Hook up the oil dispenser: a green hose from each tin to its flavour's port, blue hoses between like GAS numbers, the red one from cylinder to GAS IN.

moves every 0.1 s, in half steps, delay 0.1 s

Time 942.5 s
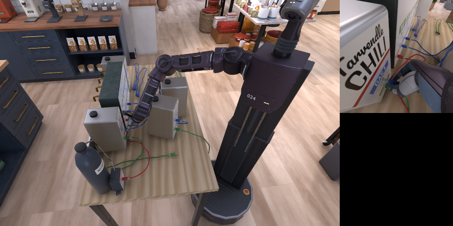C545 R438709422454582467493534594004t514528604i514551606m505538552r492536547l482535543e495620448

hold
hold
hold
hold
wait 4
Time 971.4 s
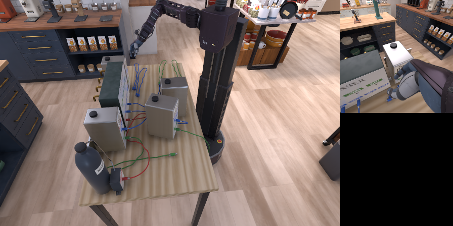C545 R435659550484578440426531559015t513520604i513559605m506537562r492533555l482533550e487601618

B482477500
R501500494 B487483500
B491489500
B496494500
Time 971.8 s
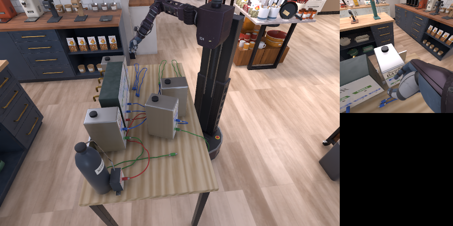C545 R432659561484578440426531559015t513520604i513559605m506537562r492533555l482533550e484601631

hold
hold
hold
hold
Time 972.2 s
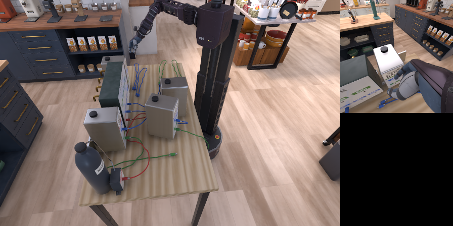C545 R432659561484579440426530559015t513520604i513559605m506537562r492533555l482533550e484601633

hold
hold
hold
hold
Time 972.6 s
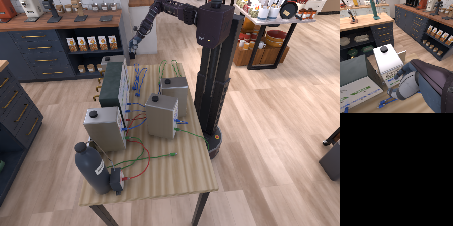C545 R431659562484578440426531559015t513520604i513559605m506537562r492533555l482533550e484601633

hold
hold
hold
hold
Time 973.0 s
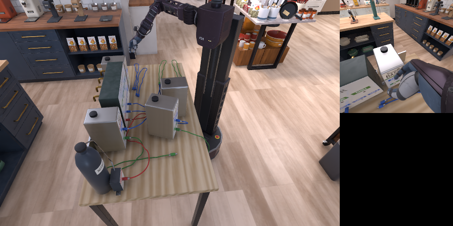C545 R431659562484578440426531559015t513520604i513559605m506537562r492533555l482533550e484601633

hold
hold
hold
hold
